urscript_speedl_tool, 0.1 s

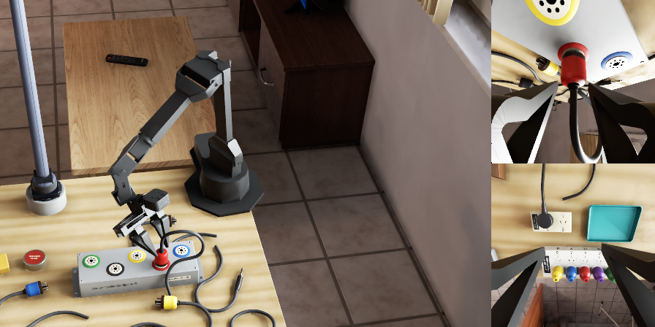R -787 1258 1013, 0 100 0, 96 0 28, 66. L -130 1354 1282, 50 77 -39, 62 -1 78, 36. Camera 2239, 3 65 76, 100 -5 0

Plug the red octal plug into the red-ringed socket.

speedl(in_tool([0.000, 0.000, 0.000, 0.00, 0.00, 0.00]), a=5) # right
rq_move(0) # right
speedl(in_tool([-0.013, 0.004, -0.012, -0.01, 0.13, -0.02]), a=5) # left
rq_move(173) # left
